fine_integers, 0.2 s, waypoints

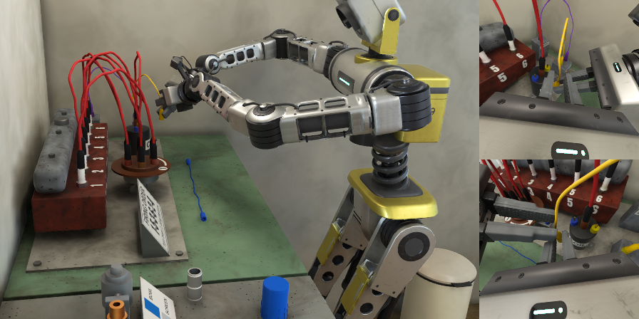R 550 -285 165, 65 47 -59, 63 -78 7, 12. L 550 -270 202, 51 -76 -41, -83 -56 0, 20. Base. Camera 571 1270 608, -15 -92 -35, -99 14 4
55011,-28454,16482,-24393,-9107,-12769,1239,55039,-26976,20164,20076,-10691,13048,1968,0,0,0

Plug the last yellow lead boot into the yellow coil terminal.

55430,-28791,16630,-24324,-9122,-12751,22,54829,-26662,20366,20094,-10699,13037,1968,8,-2,-2
